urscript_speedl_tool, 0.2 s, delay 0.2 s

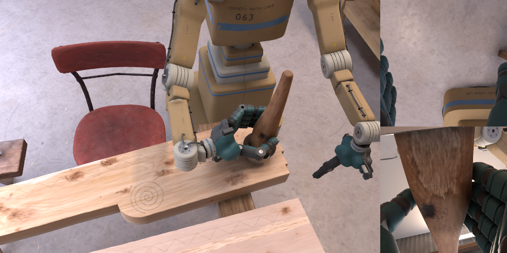R 239 892 640, 92 2 38, -38 -10 92, 68, tips 0 -50 180, 43 44 184, 14 44 184, -14 44 184, -43 44 184. L 611 1216 677, 0 100 0, -98 0 -19, 156, tips 0 97 180, 43 -93 183, 14 -93 183, -14 -93 183, -43 -93 183. Camera 1699, 1 81 59, 100 -1 0

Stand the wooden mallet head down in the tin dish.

speedl(in_tool([-0.003, -0.002, 0.000, 0.00, 0.00, 0.00]), a=5) # right
rq_move(134) # right
set_thumb([0.000, -0.010, 0.001]) # right
set_index([0.000, 0.012, 0.001]) # right
set_middle([0.000, 0.012, 0.001]) # right
set_ring([0.000, 0.012, 0.001]) # right
set_little([0.000, 0.012, 0.001]) # right
speedl(in_tool([0.000, 0.000, 0.000, 0.00, 0.00, 0.00]), a=5) # left
rq_move(0) # left
set_thumb([0.000, 0.000, 0.000]) # left
set_index([0.000, 0.000, 0.000]) # left
set_middle([0.000, 0.000, 0.000]) # left
set_ring([0.000, 0.000, 0.000]) # left
set_little([0.000, 0.000, 0.000]) # left
